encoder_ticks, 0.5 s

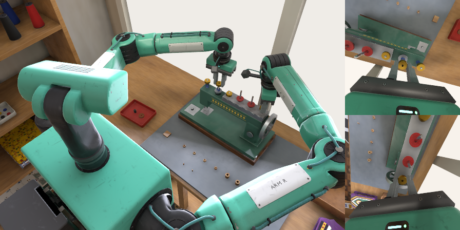R joints 96 27 -94 79 -85 89 -66, 684 -132 273, 0 0 -100, 88 48 0, 23. L joints 91 20 -85 76 89 -96 65, 681 77 283, 0 1 -100, -15 99 1, 23. Torso joints 737. Base. Camera -33 -382 1068, 44 47 -76, 68 -73 -6
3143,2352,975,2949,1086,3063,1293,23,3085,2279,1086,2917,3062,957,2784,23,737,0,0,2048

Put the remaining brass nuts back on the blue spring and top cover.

3140,2355,973,2951,1083,3059,1294,0,3080,2281,1084,2917,3058,961,2783,0,737,0,0,2048
